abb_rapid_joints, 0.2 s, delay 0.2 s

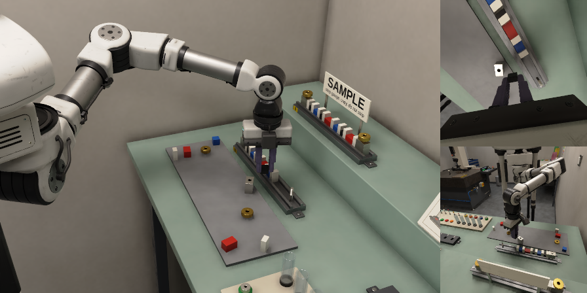R joints -37 109 99 97 72 78 -106, 763 -96 90, 1 -1 -100, 77 -64 1, 19. Torso joints 630. Base. Camera 5 -752 751, 58 63 -52, 74 -67 1
MoveAbsJ [-37.4,109.0,99.5,96.6,72.2,78.4,-106.2], vmax, fine, tool0;
g_MoveTo 19.0;
Set_torso [629.5];
Set_base [0.0,0.0,0.0];

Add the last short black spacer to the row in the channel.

MoveAbsJ [-32.3,107.6,102.0,86.8,71.7,78.6,-120.2], vmax, fine, tool0;
g_MoveTo 11.0;
Set_base [0.2,0.0,0.0];
